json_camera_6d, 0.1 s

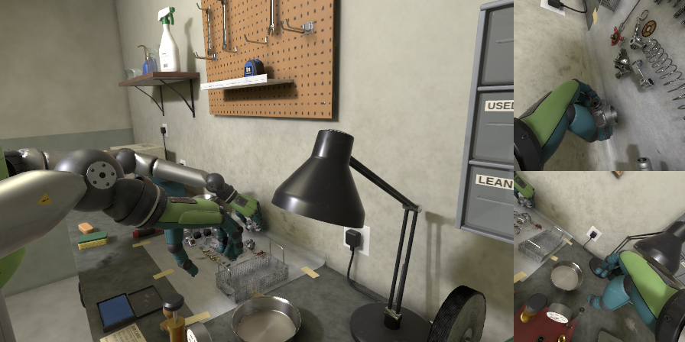R -77 139 490, 23 89 38, 76 -41 51, 45, tips 15 16 124, 21 76 126, 4 77 125, -13 77 121, -27 80 109. L -10 205 1150, 35 71 61, -80 -12 59, 39, tips 15 -10 124, 15 -83 125, 6 -44 70, -10 -40 62, -21 -39 56. Camera 496, -4 -97 -23
{"right": {"position": [-0.077, 0.139, 0.490], "rotation": [-0.611, -0.173, 0.772, 0.756, -0.415, 0.506], "gripper": 0.045, "thumb": [0.015, 0.016, 0.124], "index": [0.021, 0.076, 0.126], "middle": [0.004, 0.077, 0.125], "ring": [-0.013, 0.077, 0.121], "little": [-0.027, 0.080, 0.109]}, "left": {"position": [-0.010, 0.205, 1.150], "rotation": [-0.494, 0.692, -0.527, -0.798, -0.120, 0.590], "gripper": 0.039, "thumb": [0.015, -0.010, 0.124], "index": [0.015, -0.083, 0.125], "middle": [0.006, -0.044, 0.070], "ring": [-0.010, -0.040, 0.062], "little": [-0.021, -0.039, 0.056]}}

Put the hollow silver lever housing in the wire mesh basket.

{"right": {"position": [-0.077, 0.139, 0.490], "rotation": [-0.611, -0.173, 0.772, 0.756, -0.415, 0.506], "gripper": 0.045, "thumb": [0.015, 0.016, 0.124], "index": [0.021, 0.076, 0.126], "middle": [0.005, 0.077, 0.125], "ring": [-0.013, 0.077, 0.121], "little": [-0.028, 0.080, 0.109]}, "left": {"position": [-0.011, 0.198, 1.148], "rotation": [-0.494, 0.692, -0.527, -0.798, -0.120, 0.590], "gripper": 0.024, "thumb": [0.016, -0.028, 0.122], "index": [0.016, -0.067, 0.124], "middle": [0.006, -0.044, 0.067], "ring": [-0.010, -0.040, 0.060], "little": [-0.021, -0.039, 0.054]}}
